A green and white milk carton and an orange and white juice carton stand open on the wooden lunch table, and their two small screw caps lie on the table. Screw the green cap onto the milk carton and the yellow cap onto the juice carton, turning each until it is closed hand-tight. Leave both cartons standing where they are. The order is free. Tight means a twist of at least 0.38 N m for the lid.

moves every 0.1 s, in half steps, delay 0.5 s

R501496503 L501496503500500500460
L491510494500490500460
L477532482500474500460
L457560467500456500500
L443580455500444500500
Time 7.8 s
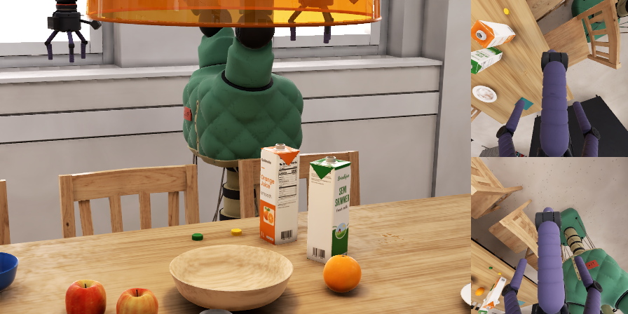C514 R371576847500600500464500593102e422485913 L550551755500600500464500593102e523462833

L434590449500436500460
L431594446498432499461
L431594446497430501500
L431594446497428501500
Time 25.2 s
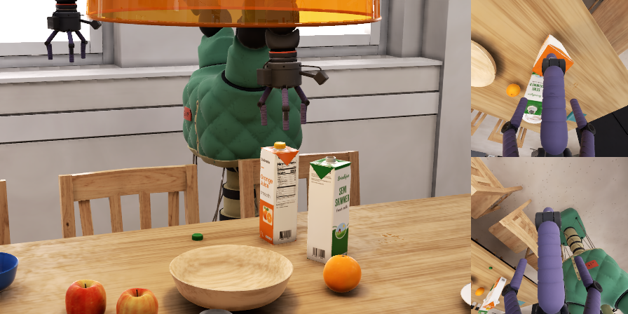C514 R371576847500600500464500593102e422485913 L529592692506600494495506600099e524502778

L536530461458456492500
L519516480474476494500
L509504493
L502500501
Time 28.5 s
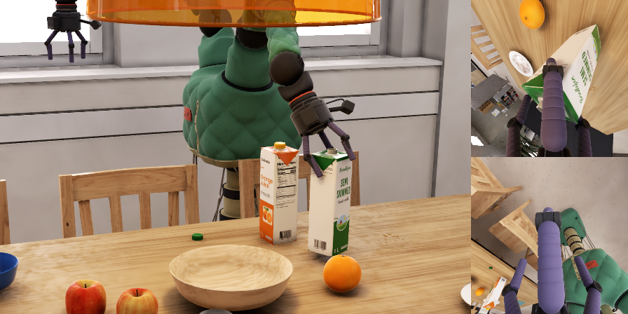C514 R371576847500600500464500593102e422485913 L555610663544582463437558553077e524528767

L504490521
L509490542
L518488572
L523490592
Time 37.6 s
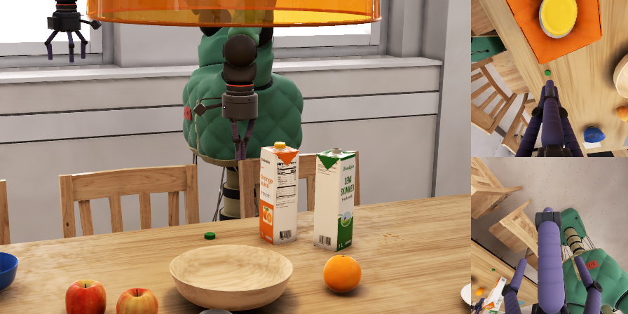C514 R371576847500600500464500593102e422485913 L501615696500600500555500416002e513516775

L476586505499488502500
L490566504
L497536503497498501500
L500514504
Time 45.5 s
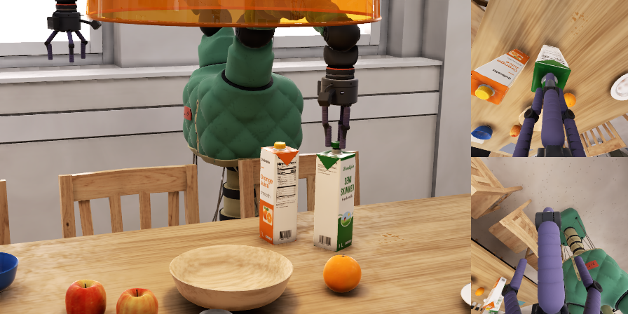C514 R371576847500600500464500593102e422485913 L557602686500600500600500502026e537526770

hold
L502502505500544500500
L502502505500590500500
L503502503500626500500e500520496
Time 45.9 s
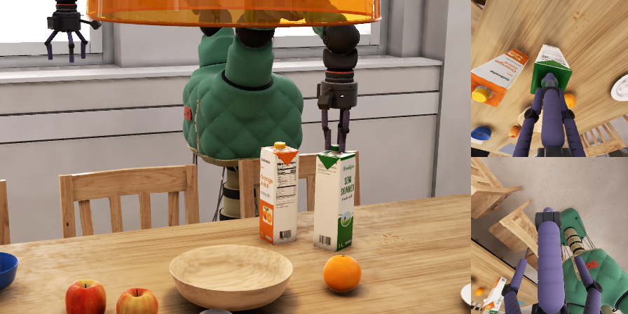C514 R371576847500600500464500593102e422485913 L557604686500600500600500502026e537527770

L503502503500638500500
L503502503500640500500
L503502503500642500500
L503502503500640500500
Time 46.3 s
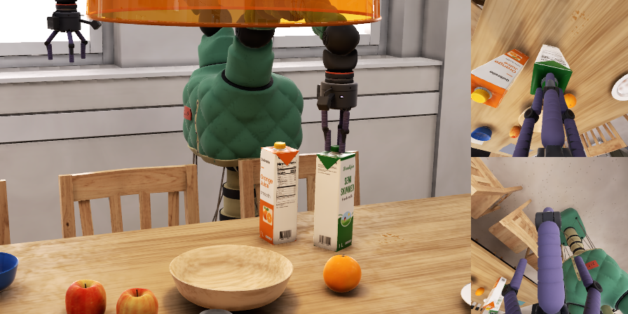C514 R371576847500600500464500593102e422485913 L557604686500600499600500497026e537527770

L503504503500640500500
L502506505500640500500
L500510504502642501500
L500516504502642501500
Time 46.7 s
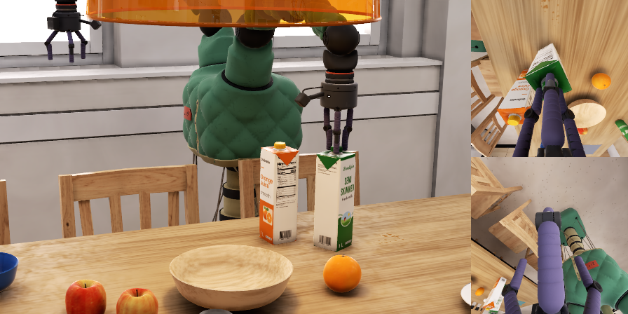C514 R371576847500600500464500593102e422485913 L557604686500600500570500429026e537528770

L500520506502642501500
L501524507501640503500
L501528507501640503500
L501532509503640503500
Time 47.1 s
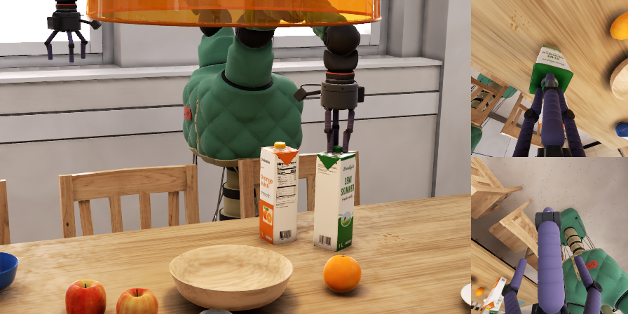C514 R371576847500600500464500593102e422485913 L557604686500600500496500400026e537528770

L499536508504640502500
L498540510503642503500
L498544510503642503500
L500546511505642504500
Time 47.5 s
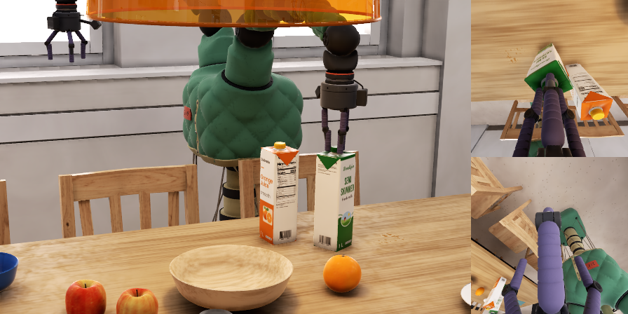C514 R371576848500600500464500593102e422485913 L557604686500600500424500435026e537528769

L500546511505634504500
Re498502499 L500546511505594504500e499528497
L500546511506550502500e500528496
Le499526497
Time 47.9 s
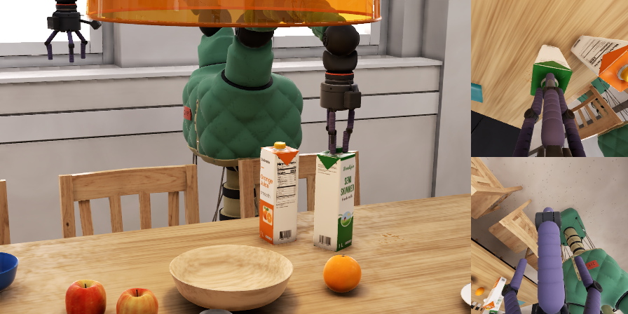C514 R371576848500600500464500593102e422485912 L557604686500600500401500512026e537529769

hold
L500544511506502502500
hold
hold
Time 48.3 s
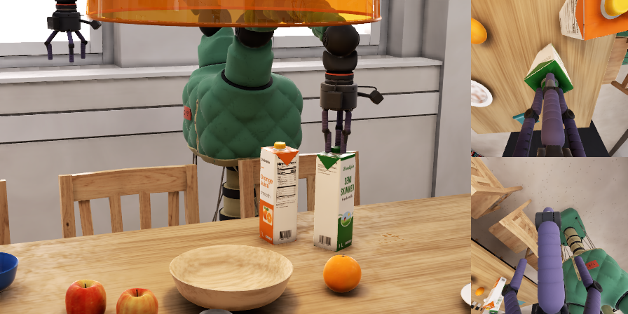C514 R371576848500600500464500593102e422485912 L557605686500600500436500577026e537529769

L498546510506526502500
L497546512507552503500
L497546512507572505500
L499546513507578505500
L499546513505580504500
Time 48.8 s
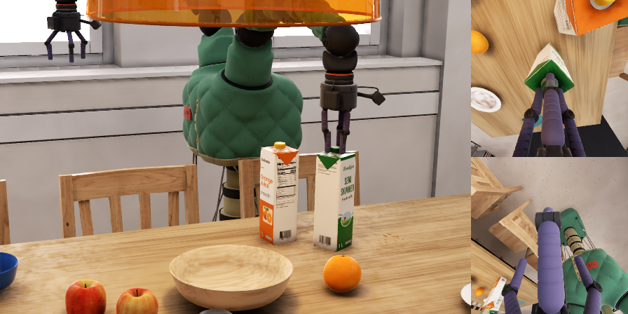C514 R371576848500600500464500593102e422485912 L557605686500600500442500581026e537530769

L499546513505578504500
L499546513507556503500
L497546512507532503500
hold
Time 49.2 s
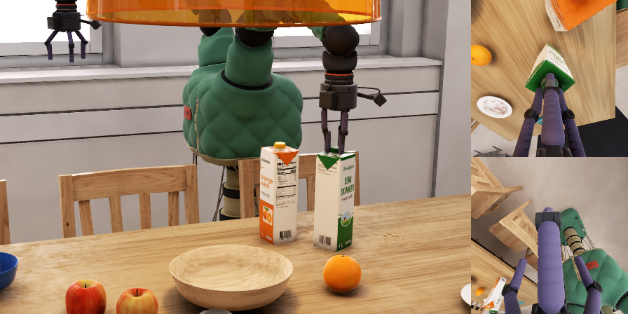C514 R371576848500600500464500593102e422485912 L557605686500600500457500590026e537530769

hold
hold
L498532510504504502500
L501522509502502501500
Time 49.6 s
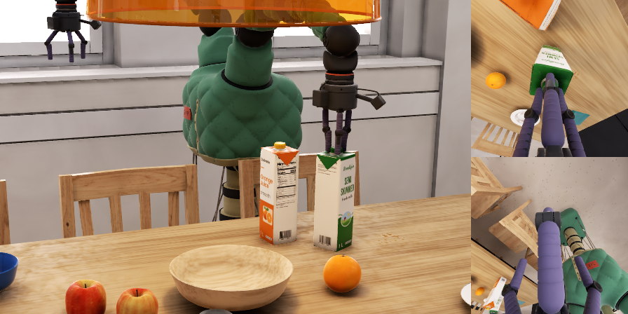C514 R371576848500600500464500593102e422485912 L557605686500600500502500600026e537529769

L501510507
L502498505500500500516
L502496505
hold
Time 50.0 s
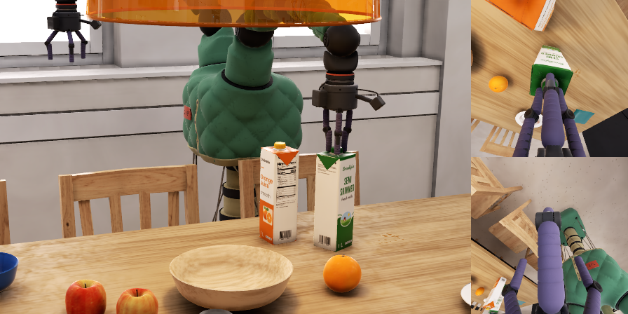C514 R371576848500600500464500593102e422485912 L557605686500600500506500600026e537530769

hold
hold
hold
L500490504500500500540
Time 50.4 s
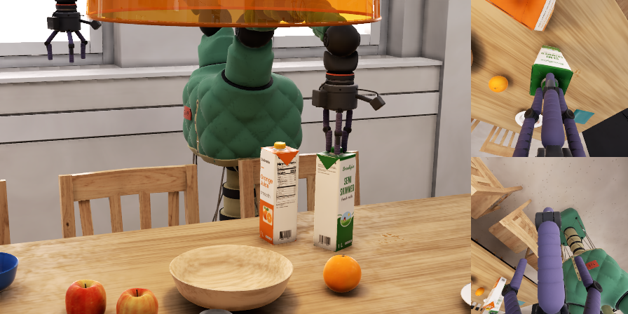C514 R371576847500600500464500593102e422485912 L557605686499600500506500600026e537528769

R501498503 L501470503500500500540
L498446504498498499540
L485424509492486493536
L468416519486474488500
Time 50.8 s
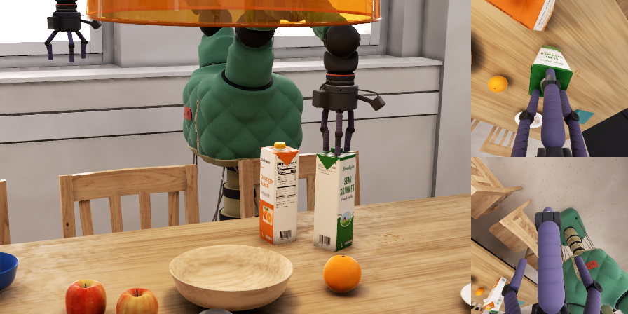C514 R371576847500600500464500593102e422485913 L558605686500600500506500600042e537527770

L457428526477458482500
L454454529470446479500e458388561
L456480529464440477500
L469502522459438479500
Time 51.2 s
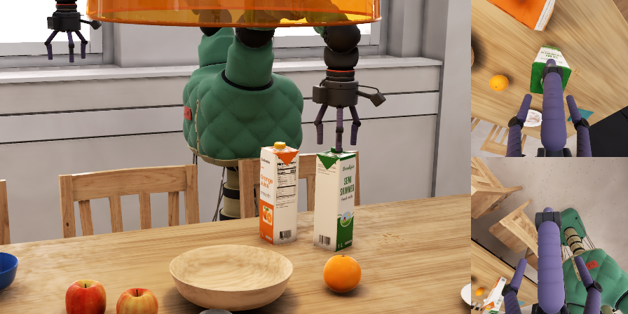C514 R371576847500600500464500593102e422485913 L558601686500600500506500600082e537525770

L490520513456440480500
L509534506455440484500
L521544502453444487500
L527546498454450490500
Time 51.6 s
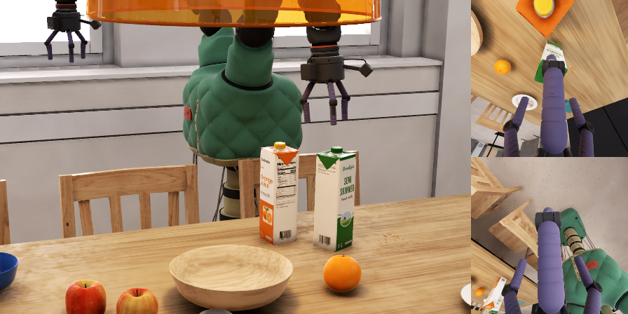C514 R371576847500600500464500593102e422485913 L551589689510599489485512598094e531506779

L525540497462462493500
L518522499476478496500
hold
L506498502
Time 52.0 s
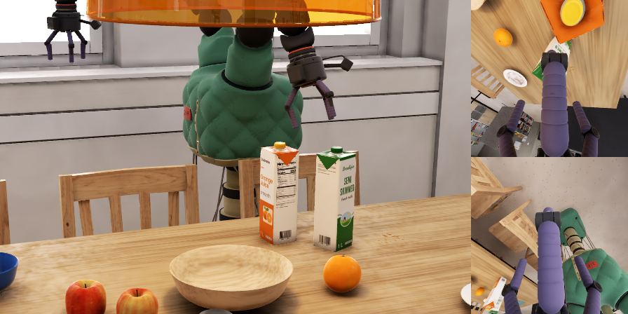C514 R371576847500600500464500593102e422485913 L548592691529592473455538581101e526498787

hold
hold
hold
L512518492500498500500
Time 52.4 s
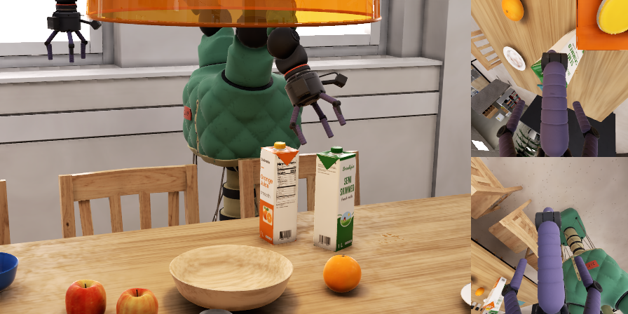C514 R371576847500600500464500593102e422485913 L552600691541583462440556557101e525502788

L522538483
L530558475
L533562472
L530556475
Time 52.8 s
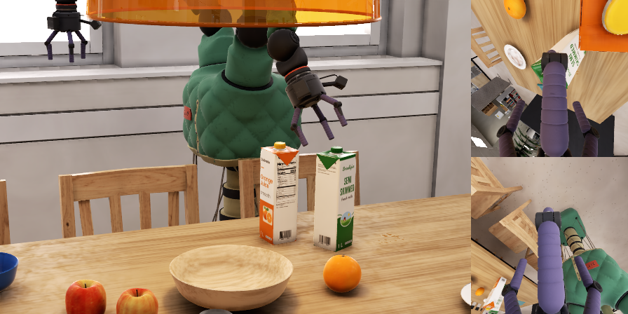C514 R371576847500600500464500593102e422485913 L552600691542582461440557556101e525502788

L525546480498500499473
L516526487
L509514495
hold
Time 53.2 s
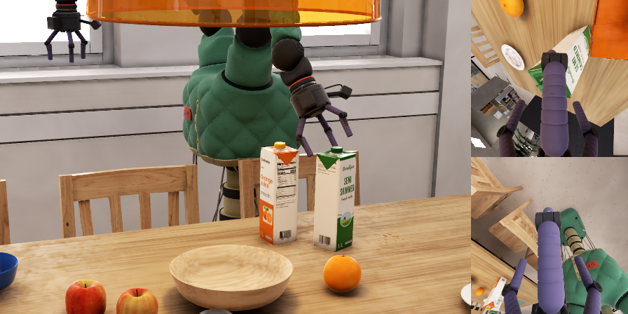C514 R371576847500600500464500593102e422485913 L556607687542582461439557555101e526507785

hold
hold
L501494503
L501486503
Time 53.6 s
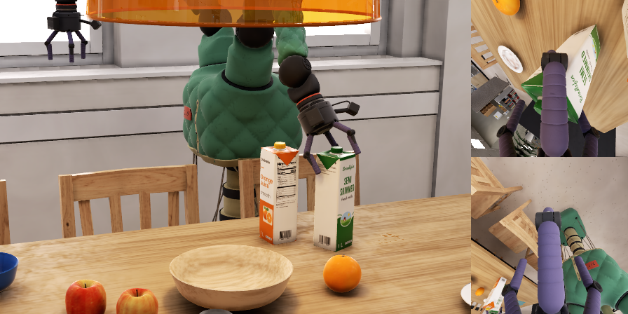C514 R371576847500600500464500593102e422485913 L560615683542582461439557555101e528515780

L501474503
L501464503500500500506
L502454501
L499460502
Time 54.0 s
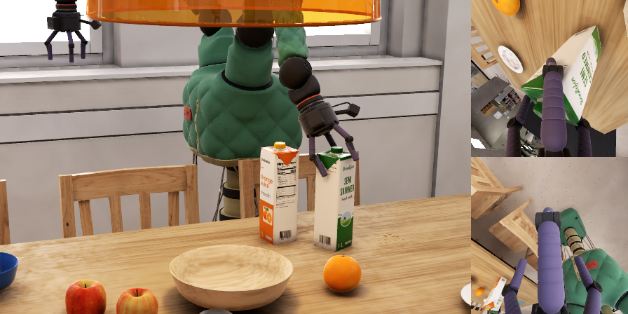C514 R371576847500600500464500593102e422485913 L560615683542582461440557555078e528516780

L501474503
hold
hold
hold
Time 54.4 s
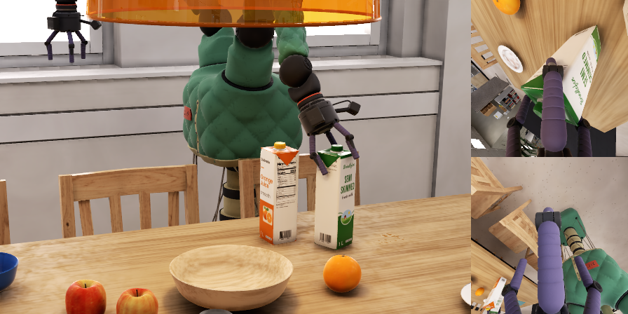C514 R371576847500600500464500593102e422485913 L560613683542582462440557555078e528515780

hold
hold
hold
hold
